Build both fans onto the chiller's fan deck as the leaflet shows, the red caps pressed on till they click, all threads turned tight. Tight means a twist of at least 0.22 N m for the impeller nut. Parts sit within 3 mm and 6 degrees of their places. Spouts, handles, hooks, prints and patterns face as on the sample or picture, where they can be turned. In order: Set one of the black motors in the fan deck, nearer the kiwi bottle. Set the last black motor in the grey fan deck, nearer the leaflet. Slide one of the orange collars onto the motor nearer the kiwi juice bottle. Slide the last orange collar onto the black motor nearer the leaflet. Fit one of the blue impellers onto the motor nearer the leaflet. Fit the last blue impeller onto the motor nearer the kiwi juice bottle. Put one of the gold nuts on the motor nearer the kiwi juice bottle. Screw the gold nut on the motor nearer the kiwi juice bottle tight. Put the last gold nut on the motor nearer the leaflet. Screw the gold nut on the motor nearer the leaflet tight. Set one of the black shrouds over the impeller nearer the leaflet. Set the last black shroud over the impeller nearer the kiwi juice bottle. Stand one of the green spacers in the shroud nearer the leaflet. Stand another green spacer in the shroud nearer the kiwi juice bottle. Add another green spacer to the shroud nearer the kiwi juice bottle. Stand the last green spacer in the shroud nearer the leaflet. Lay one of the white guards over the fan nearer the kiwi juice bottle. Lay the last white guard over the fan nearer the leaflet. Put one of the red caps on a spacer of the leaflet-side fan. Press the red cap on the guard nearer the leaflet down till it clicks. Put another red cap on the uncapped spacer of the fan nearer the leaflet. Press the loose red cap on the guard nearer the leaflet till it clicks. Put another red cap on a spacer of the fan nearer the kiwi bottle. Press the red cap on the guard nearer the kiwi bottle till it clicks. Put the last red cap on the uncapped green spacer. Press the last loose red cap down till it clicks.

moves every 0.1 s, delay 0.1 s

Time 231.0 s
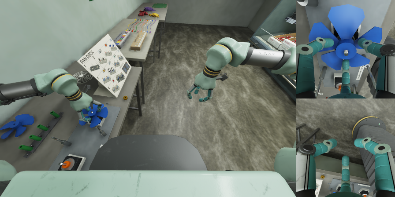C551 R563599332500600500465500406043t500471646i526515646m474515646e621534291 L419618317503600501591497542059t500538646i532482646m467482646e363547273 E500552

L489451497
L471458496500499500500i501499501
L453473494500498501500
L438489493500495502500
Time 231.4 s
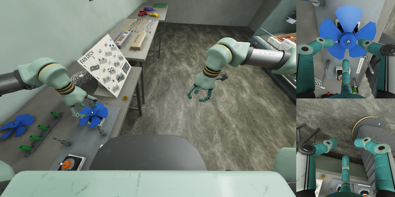C551 R563599332500600500465500406043t500471646i526515646m474515646e621534291 L416606317503600501591497542059t500538646i533482646m467481647e361543269 E500552

L430499492500493503500
L428505492500492504500
L427508492500492504500
L428509492501492504500
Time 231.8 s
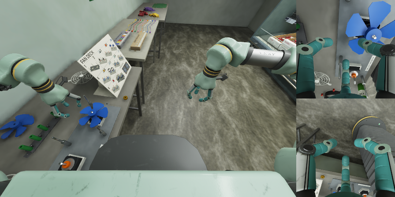C551 R564599332500600500465500406043t500471646i526515646m474515646e621534291 L396604315501600501588499548060t500538646i534481647m467481647e356544256 E500552

L428510492501491504500
L429510491501491504500
L429511492501491505500
L429511492501492505500
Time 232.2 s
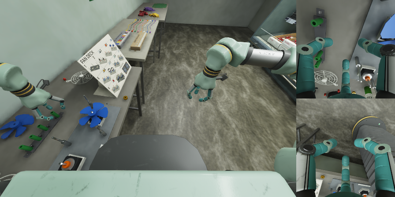C551 R564599332500600500465500406043t500471646i526515646m474515646e621534291 L371608313497600502583502556060t500538646i534481647m467481647e354547243 E500552

L428512492501492505500
L429512492501492504500
L429513492501491504500
L429513492501491504500
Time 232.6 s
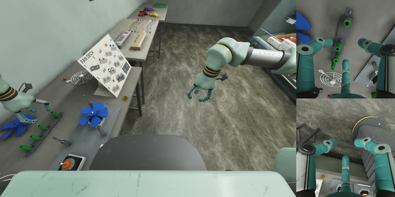C551 R564599332500600500465500406043t500471646i526515646m474515646e621534291 L352612311493600502578504563060t500538646i534481647m467481647e353548239 E500552

L429513492502491505500
L430514492502492505500
L430514492502492505500
L431515492502492504500
